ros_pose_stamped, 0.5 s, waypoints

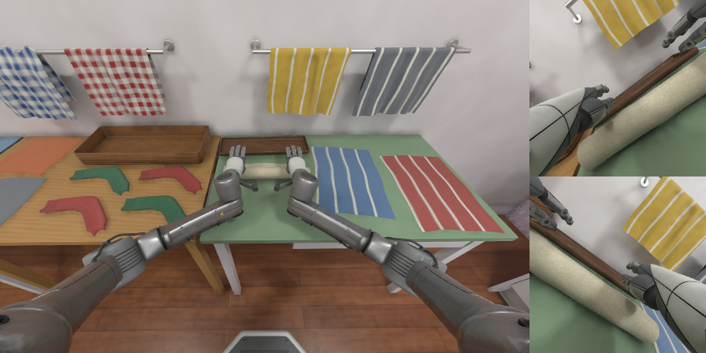R 745 -111 821, 46 0 -89, 89 0 46, 40, tips 30 104 102, 29 155 105, 5 166 110, -19 157 105. L 746 102 821, 47 0 -88, -88 0 -47, 40, tips 30 -104 101, 29 -155 105, 4 -166 110, -19 -157 105. Base. Head 0 46. Camera 137 0 1427, 69 0 -72, 0 -100 0
right_pose: {position: {x: 0.7450, y: -0.1107, z: 0.8213}, orientation: {x: 0.687, y: 0.686, z: 0.169, w: 0.169}}
right_gripper: {position: 0.0400}
right_thumb: {thumb_x: 0.0303, thumb_y: 0.1041, thumb_z: 0.1016}
right_index: {index_x: 0.0285, index_y: 0.1548, index_z: 0.1045}
right_middle: {middle_x: 0.0050, middle_y: 0.1658, middle_z: 0.1101}
right_ring: {ring_x: -0.0190, ring_y: 0.1568, ring_z: 0.1049}
left_pose: {position: {x: 0.7463, y: 0.1015, z: 0.8207}, orientation: {x: -0.685, y: 0.687, z: -0.170, w: 0.173}}
left_gripper: {position: 0.0398}
left_thumb: {thumb_x: 0.0303, thumb_y: -0.1042, thumb_z: 0.1015}
left_index: {index_x: 0.0291, index_y: -0.1547, index_z: 0.1045}
left_middle: {middle_x: 0.0043, middle_y: -0.1658, middle_z: 0.1098}
left_ring: {ring_x: -0.0190, ring_y: -0.1567, ring_z: 0.1051}
base: {forward: 0.0000, left: 0.0000, turn_left: 0.000}
head: {pan: 0.000, tilt: 0.799}

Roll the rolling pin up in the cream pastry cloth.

right_pose: {position: {x: 0.7158, y: -0.1105, z: 0.8033}, orientation: {x: 0.686, y: 0.686, z: 0.172, w: 0.171}}
right_thumb: {thumb_x: 0.0305, thumb_y: 0.1041, thumb_z: 0.1017}
right_middle: {middle_x: 0.0051, middle_y: 0.1658, middle_z: 0.1100}
right_ring: {ring_x: -0.0192, ring_y: 0.1566, ring_z: 0.1052}
left_pose: {position: {x: 0.7168, y: 0.1008, z: 0.8023}, orientation: {x: -0.684, y: 0.686, z: -0.173, w: 0.175}}
left_gripper: {position: 0.0395}
left_thumb: {thumb_x: 0.0306, thumb_y: -0.1042, thumb_z: 0.1015}
left_index: {index_x: 0.0290, index_y: -0.1552, index_z: 0.1051}
left_middle: {middle_x: 0.0042, middle_y: -0.1659, middle_z: 0.1097}
left_ring: {ring_x: -0.0186, ring_y: -0.1566, ring_z: 0.1055}
base: {forward: 0.0001, left: 0.0000, turn_left: 0.000}
